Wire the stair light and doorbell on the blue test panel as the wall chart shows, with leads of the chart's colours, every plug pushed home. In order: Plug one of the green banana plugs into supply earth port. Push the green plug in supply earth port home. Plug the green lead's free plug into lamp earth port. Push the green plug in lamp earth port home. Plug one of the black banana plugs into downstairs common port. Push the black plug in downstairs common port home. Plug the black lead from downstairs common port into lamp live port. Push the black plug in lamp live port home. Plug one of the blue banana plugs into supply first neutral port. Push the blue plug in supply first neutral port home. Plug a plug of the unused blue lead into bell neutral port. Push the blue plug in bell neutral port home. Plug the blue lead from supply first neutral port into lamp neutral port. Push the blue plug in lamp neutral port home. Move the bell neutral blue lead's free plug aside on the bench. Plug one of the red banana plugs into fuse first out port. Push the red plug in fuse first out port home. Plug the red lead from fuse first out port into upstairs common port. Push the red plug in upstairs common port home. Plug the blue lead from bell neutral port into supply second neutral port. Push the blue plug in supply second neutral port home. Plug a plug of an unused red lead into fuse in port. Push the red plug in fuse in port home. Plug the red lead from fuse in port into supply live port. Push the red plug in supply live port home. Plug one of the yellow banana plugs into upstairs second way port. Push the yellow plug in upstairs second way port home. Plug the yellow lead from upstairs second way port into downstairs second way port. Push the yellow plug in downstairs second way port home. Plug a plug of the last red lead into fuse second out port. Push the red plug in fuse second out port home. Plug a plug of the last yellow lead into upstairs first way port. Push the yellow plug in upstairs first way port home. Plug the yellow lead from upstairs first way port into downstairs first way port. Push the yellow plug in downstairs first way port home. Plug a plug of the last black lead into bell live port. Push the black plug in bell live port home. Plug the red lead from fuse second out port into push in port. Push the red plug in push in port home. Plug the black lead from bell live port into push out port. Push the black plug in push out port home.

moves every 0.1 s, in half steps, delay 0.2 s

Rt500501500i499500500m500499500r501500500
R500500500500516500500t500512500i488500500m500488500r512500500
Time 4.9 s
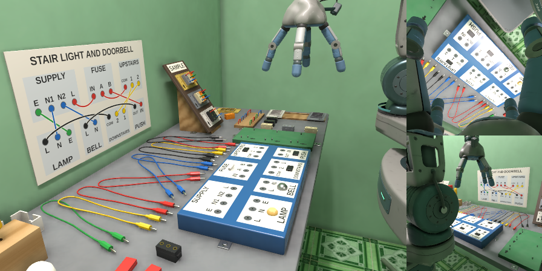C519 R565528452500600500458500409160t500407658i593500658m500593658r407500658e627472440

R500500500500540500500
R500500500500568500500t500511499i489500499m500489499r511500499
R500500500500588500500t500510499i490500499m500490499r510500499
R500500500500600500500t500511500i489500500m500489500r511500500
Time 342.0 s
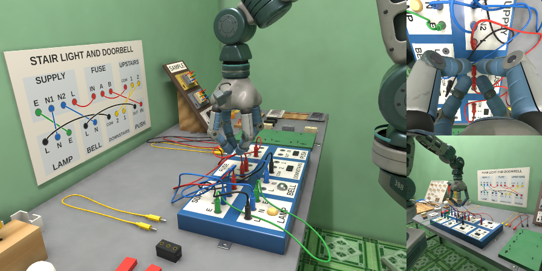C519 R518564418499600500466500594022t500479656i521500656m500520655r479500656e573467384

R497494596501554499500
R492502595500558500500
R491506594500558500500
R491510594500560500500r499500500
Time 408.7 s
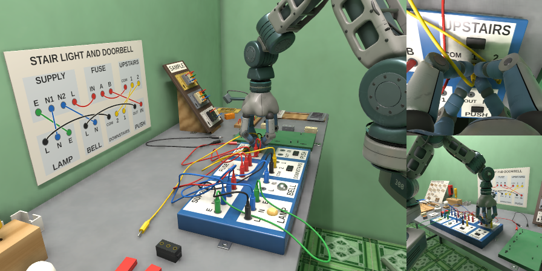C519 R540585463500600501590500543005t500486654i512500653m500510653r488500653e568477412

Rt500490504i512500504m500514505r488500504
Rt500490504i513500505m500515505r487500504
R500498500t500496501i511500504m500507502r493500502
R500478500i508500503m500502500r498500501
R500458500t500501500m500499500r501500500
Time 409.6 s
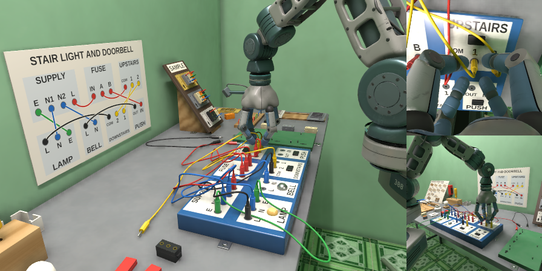C519 R539574463500600501590500543028t500476658i529500659m500524658r476500658e570473408

R471436481i495500499
R460452464499496499500i497500499
R449470452499476499500
R446480446500454500500
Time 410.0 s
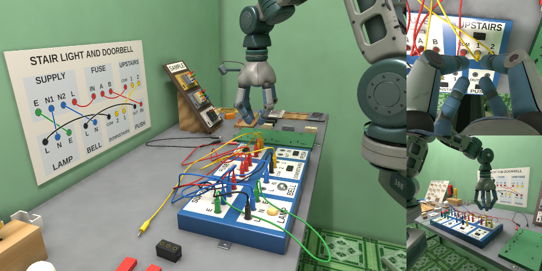C519 R533560459500600500590500544028t500477658i524500658m500524658r476500658e571471402

R445488442499426501500
R445492442499404501500
R445496442500392500500
R446498440500390500500e484506476
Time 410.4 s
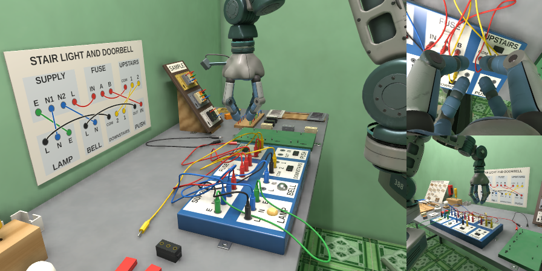C519 R522557447500600500558500582028t500477658i523500658m500524658r476500658e569470396

R446498440500392500500e481508479
R446500440499392501500e481506482
R445500442497390500500
R446502440500390500500
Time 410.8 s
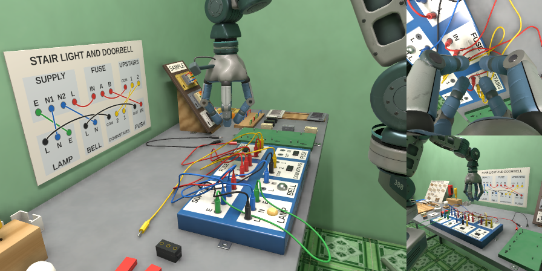C519 R512556436500600501492499600028t500477658i523500658m500524658r476500658e565471392

R448502442500392500500
R448502442500392500500
R446502443499392501500
R446504440499392501500
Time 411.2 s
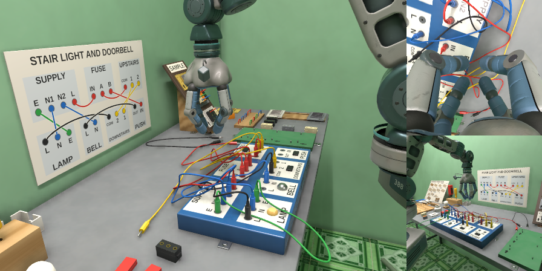C519 R500557423500600500423500563028t500477658i523500658m500524658r476500658e560472389

R446504440500390500500
R446504440500390500500
R446504440497392500500
R446506440499392501500
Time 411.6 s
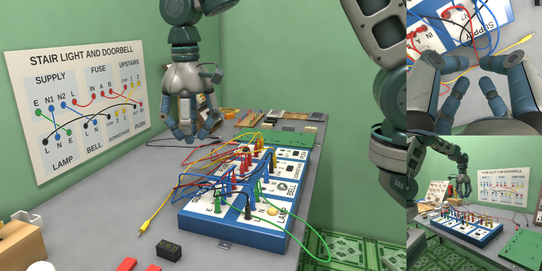C519 R489557411500600501401500488028t500477658i523500658m500524658r476500658e554474387

R446506443499392501500
R446508440499390501500
R448510442499390501500
R449516443500392500500t500502500i499500500m500499500r502500500
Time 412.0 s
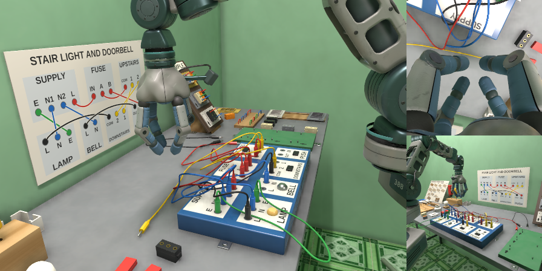C519 R478559398501600500439500421028t500477658i523500658m500524658r476500658e546479385

R455530449500392500500t500504499i494500498m500494498r505500498e460536484
R461546457499396501500t500503500i496500500m500496500r504500500e464536485
R472562471499414501500t500503498i495500498m500495498r504500498
R484572485499436501500t500501501i500500501m500500501r501500501
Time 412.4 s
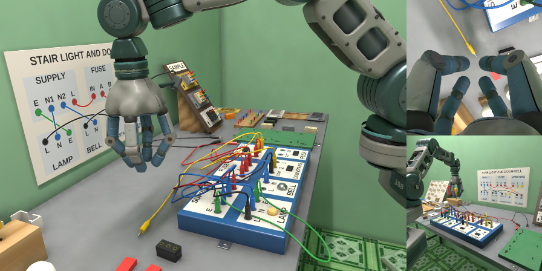C519 R466565385501600500523500403021t500480657i520500657m500520657r480500657e537486382

R494572494499466501500t500500501
R497564497t500499501i501500501m500501501
R499552499
R500538500
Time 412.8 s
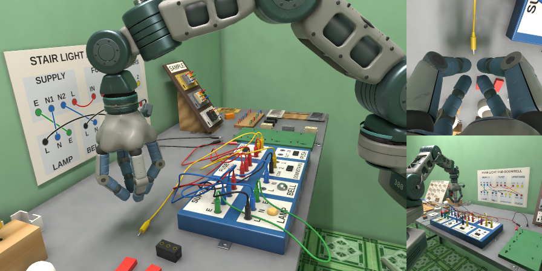C519 R464578383501600500551499414020t500480658i520500657m500520657r481500657e532492382

R501518501
R501506501
hold
hold
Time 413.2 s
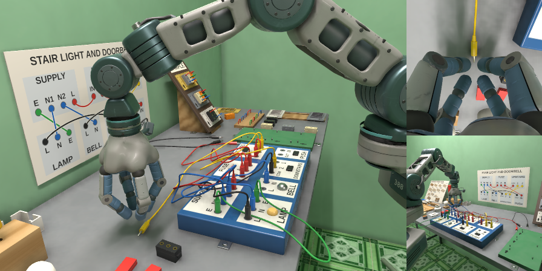C519 R464585383501600500551500414021t500480658i520500658m500520658r480500658e531493382

R502510507494498503500
R503522514487496505500
R503530520478496506500
R503530517472496506500
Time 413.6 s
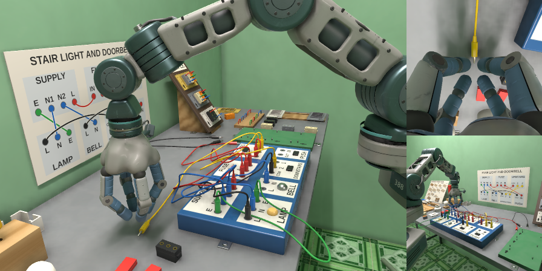C519 R464588385498600494552496415021t500480658i520500658m500520658r480500658e531493385

R505530513473498505500
R503528508479498505500
R502522504
R500514500496500502500
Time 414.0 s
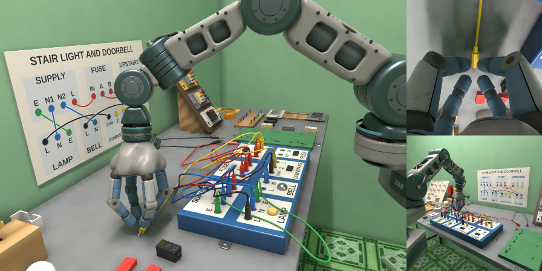C519 R465594387495597478554484417021t500480658i520500658m500520658r480500658e530495395

R500506500
hold
hold
R500500500t500505500i495500500m500495500r505500500
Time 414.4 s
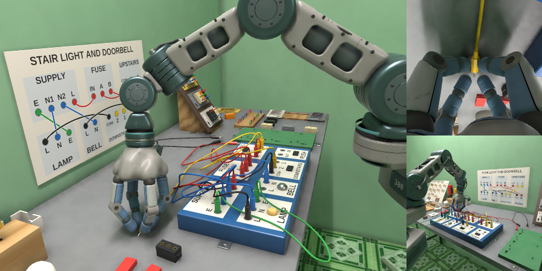C519 R465595387495597477554483418021t500480658i520500658m500520658r480500658e530496396

hold
Rt500505500i495500500m500495500r506500500
Rt500506500i494500500m500495500r506500500
Rt500506500i494500500m500495500r506500500
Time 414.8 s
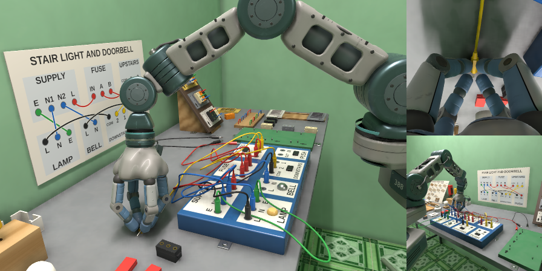C519 R465595387495597477554483417011t500485658i515500658m500515658r486500658e530496396

Rt500506500i494500500m500495500r506500500
Rt500507499i493500499m500494499r506500499
Rt500502499i494500499m500494500r506500499
Rt500506497i493500496m500495497r506500497
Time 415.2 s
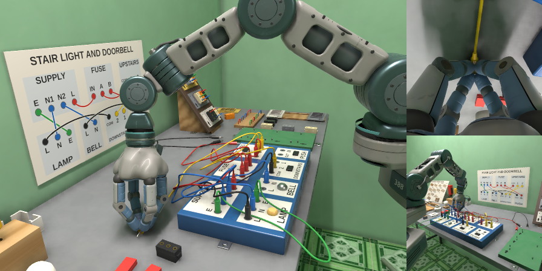C519 R465595387495597477554483417005t500488660i513500660m500512659r489500659e530496396

Rt500510494i486500492m500489493r513500493
Rt500515492i479500488m500482489r519500488
Rt500516491i477500486m500481488r521500487
hold
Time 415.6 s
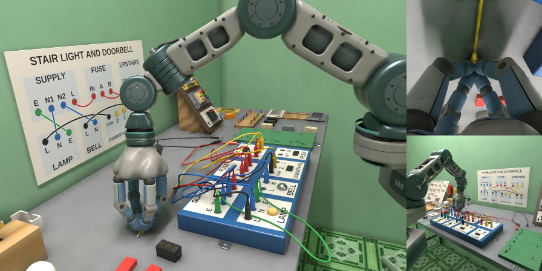C519 R465595387495597477554483417003t500488659i513500659m500510658r491500658e530496396

Rr519500488
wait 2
R500490500t500521487i470500480m500475483r527500481
R500476500t500523486i467500478m500472481r529500479
R499456501i467500477m500472480r530500479
R499440504
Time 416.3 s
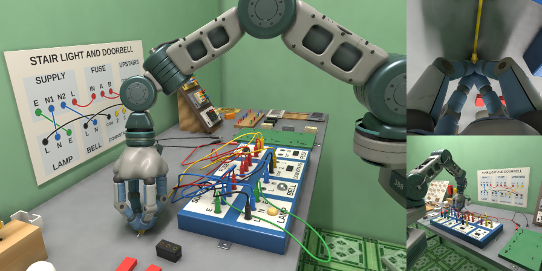C519 R465594387495597477554483417002t500488659i513500659m500509657r491500658e530495396

R500422508500512500500
R503410514500528500500
R509408520500546500500
R512412525499560499500
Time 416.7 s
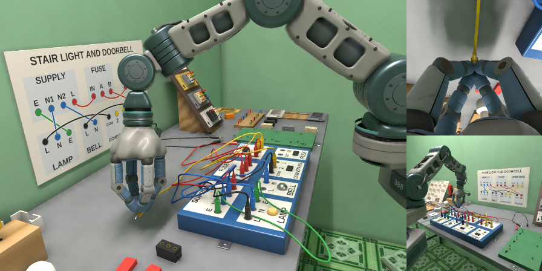C519 R465580388493597477549484414002t500488659i513500659m500509657r492500658e536488396

R521424539500566497500
R528436555503568497500
R535450564503566497500
R538462567503566497500
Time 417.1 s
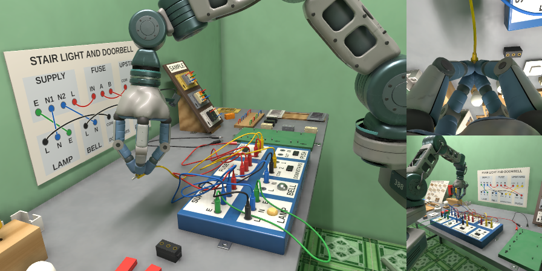C519 R469561397483597484501484401002t500488659i513500659m500509657r492500658e547478395

R541474570503566494500
R541478570503566491500
R543482568503566491500
R547484567501566490500
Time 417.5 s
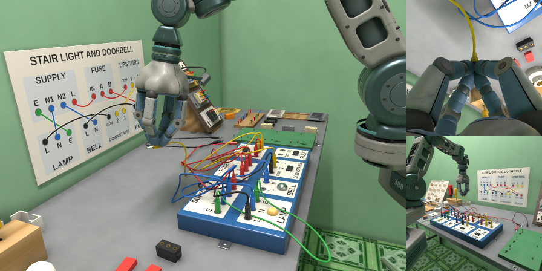C519 R477554412481598494454486412002t500488659i513500659m500509657r492500658e556472395

R552486561501566487500e515496495
R554486560500568486500e511498497
R556486554498566484500
R562488551495566485500
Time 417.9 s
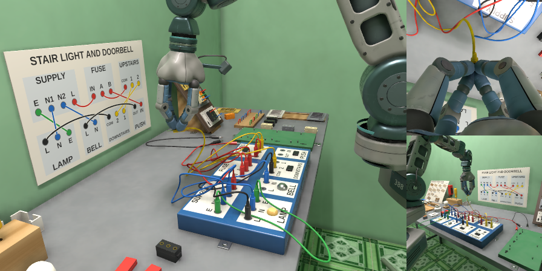C519 R488551425488599502417491445002t500488659i513500659m500509657r492500658e560471395

R568492548493566485500
R570494542491566483500
R570496539487566482500
R573500537483566483500
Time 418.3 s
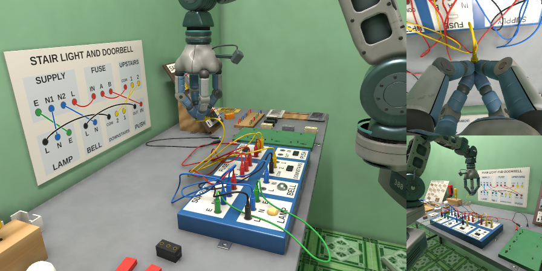C519 R501549434498600500401498484002t500488659i513500659m500509657r492500658e563470398

R579504534478566485500
R580508529477566486500
R583514524473568491500
R585520518469568492500
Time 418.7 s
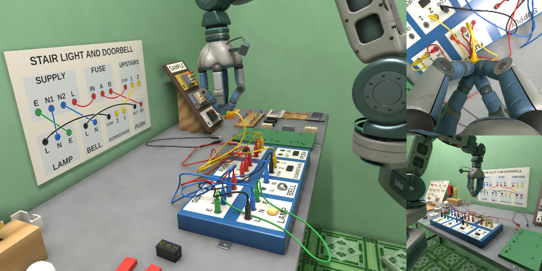C519 R517550441506599486406511532002t500488659i513500659m500509657r492500658e567470407

R588526512465566497500
R587534511463566501500
R579546510461566507500
R570560508459566511500
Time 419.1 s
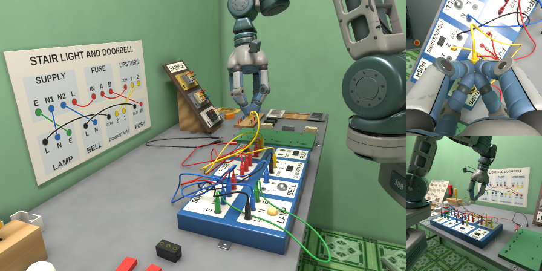C519 R537555445496592460436528572002t500488659i513500659m500509657r492500658e575470419

R547576509459566516500
R524584509461564521500
R510576507469554520500
R507562504479538516500
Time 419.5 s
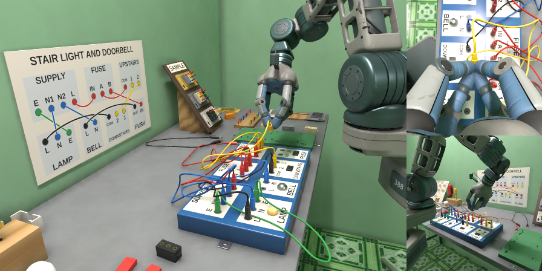C519 R546568446467577446467544583002t500488659i513500659m500509657r492500658e586475437

R506544500489520509500
R503530500
R500516500
hold
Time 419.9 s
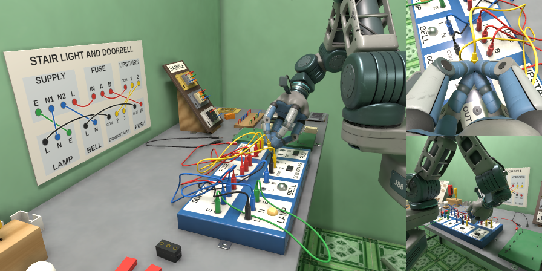C519 R547579447447565446482554582002t500488659i513500659m500509657r492500658e592481448

hold
hold
R508502491t500521487i469500479m500475483r527500481
R515506484t500520488i471500481m500477485r524500483
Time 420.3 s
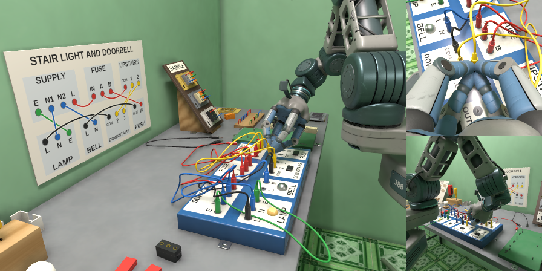C519 R547581447447565446482554582002t500488659i513500659m500509657r492500658e592481448

R514508488t500519489i473500483m500479486r523500485
R506510497t500518490i474500484m500480487r522500486
R501510501i475500485m500481488r521500487
R501508501t500517490i476500485
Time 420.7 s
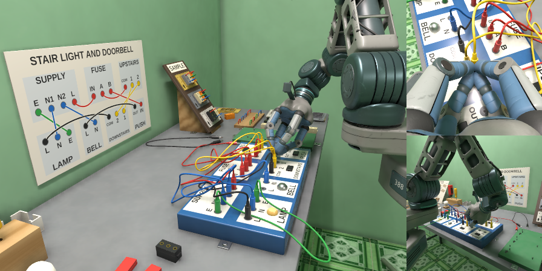C519 R549582444447565446482553583002t500488659i513500659m500509657r491500658e593481447

R501506501t500517491
R501506501t500516491i476500486m500482489r520500488
R501504501i477500486
R501504501
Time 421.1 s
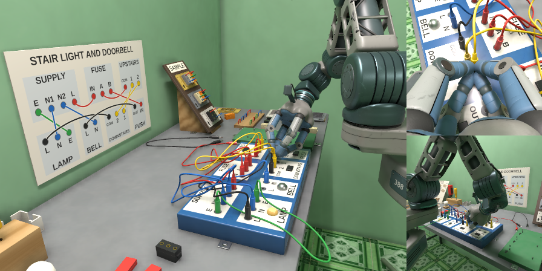C519 R549584445447565446482553582002t500488659i513500659m500509657r491500658e593482448

R504502504
R506498508
R507498510
R507498510
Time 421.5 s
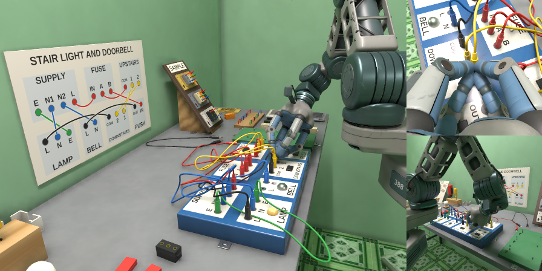C519 R550584446447565446482553582002t500488659i513500659m500509657r491500658e594483449

R506500508
R506500508
hold
hold
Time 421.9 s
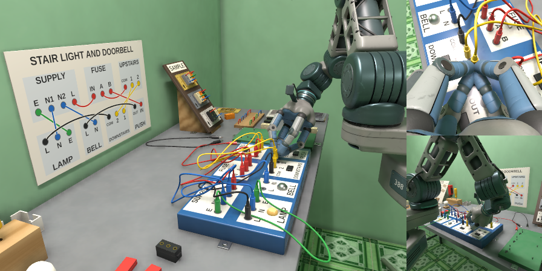C519 R552584447447565446482554582002t500488659i513500659m500509657r491500658e595483450

hold
R501502501t500519488i472500482m500478485r524500483
R501506501t500530479i458500466m500464470r538500468
R501508501t500538470i449500450m500454455r547500452
